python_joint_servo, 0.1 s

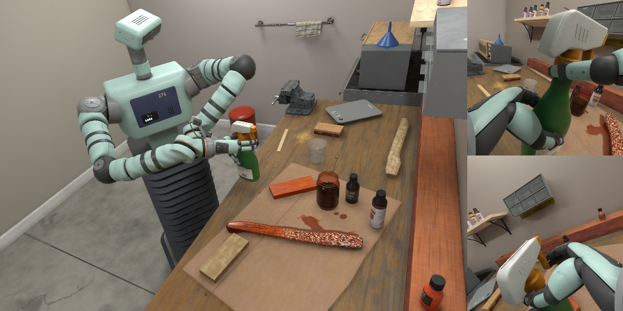R joints 73 20 -49 77 -97 39 -138, 513 180 247, -41 86 -31, 90 43 -1, 58, tips 13 5 105, 18 77 105, 4 74 105. L joints 109 38 -112 116 116 -139 -86, 495 181 157, 82 15 -55, 18 -98 0, 46, tips 12 -11 104, 18 -69 106, 4 -69 106. Torso joints 292. Camera 1293 -166 783, -77 29 -57, 45 88 -15
right.servo_j([1.270, 0.347, -0.855, 1.351, -1.700, 0.674, -2.413])
right.gripper.move(0.058)
right.move_thumb(0.013, 0.005, 0.105)
right.move_index(0.018, 0.077, 0.105)
right.move_middle(0.004, 0.074, 0.105)
left.servo_j([1.907, 0.668, -1.951, 2.024, 2.022, -2.434, -1.507])
left.gripper.move(0.046)
left.move_thumb(0.012, -0.011, 0.104)
left.move_index(0.018, -0.069, 0.106)
left.move_middle(0.004, -0.069, 0.106)
torso.move(0.292)

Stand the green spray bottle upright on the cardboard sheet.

right.servo_j([1.266, 0.355, -0.859, 1.370, -1.711, 0.670, -2.394])
right.gripper.move(0.053)
right.move_thumb(0.013, 0.002, 0.105)
right.move_index(0.018, 0.071, 0.105)
right.move_middle(0.004, 0.075, 0.105)
left.servo_j([1.911, 0.668, -1.952, 2.027, 2.025, -2.435, -1.505])
left.gripper.move(0.031)
left.move_thumb(0.017, -0.039, 0.098)
left.move_index(0.017, -0.047, 0.101)
left.move_middle(0.004, -0.060, 0.104)
